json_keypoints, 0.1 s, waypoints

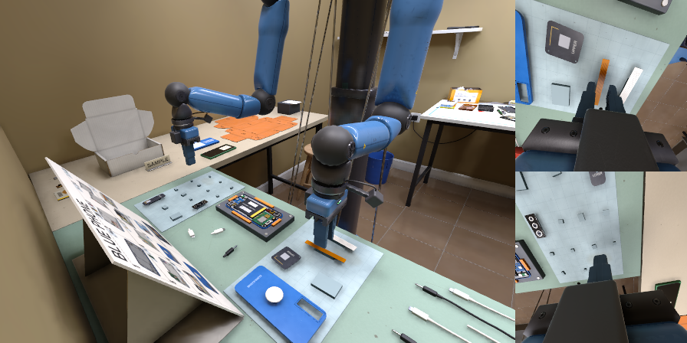R 451 -294 901, 0 0 -100, 0 -100 0, 0. L 432 224 851, 0 -1 -100, -100 -8 0, 22. Base. Camera 834 442 1252, -61 -64 -46, -70 71 -6
{"right": {"points": [451.2, -293.4, 1021.2, 451.3, -283.5, 901.2, 451.4, -303.5, 901.2]}, "left": {"points": [432.1, 225.2, 970.8, 411.2, 222.7, 850.8, 453.1, 226.0, 850.8]}, "base": [0.0, 0.0, 0.000]}

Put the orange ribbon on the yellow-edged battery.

{"right": {"points": [451.3, -293.8, 1020.9, 451.4, -283.9, 900.9, 451.4, -303.9, 900.9]}, "left": {"points": [432.5, 228.3, 970.4, 411.6, 227.0, 850.4, 453.5, 229.8, 850.4]}, "base": [0.1, -0.2, 0.000]}
